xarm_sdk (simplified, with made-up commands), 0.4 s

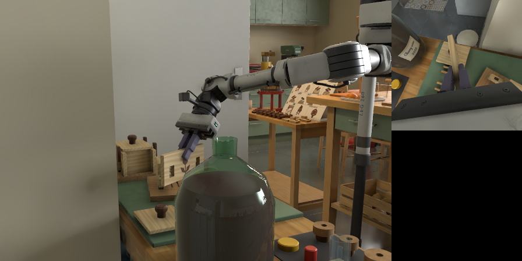R 884 -66 163, 61 30 -73, 45 -89 1, 12. Base. Camera 1323 931 432, -43 -89 -18, -90 43 -1
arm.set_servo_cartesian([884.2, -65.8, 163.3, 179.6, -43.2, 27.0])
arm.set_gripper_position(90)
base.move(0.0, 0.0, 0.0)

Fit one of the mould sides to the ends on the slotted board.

arm.set_servo_cartesian([877.5, -89.6, 149.6, 179.7, -43.3, 9.0])
arm.set_gripper_position(52)
base.move(-0.2, 0.0, 0.0)
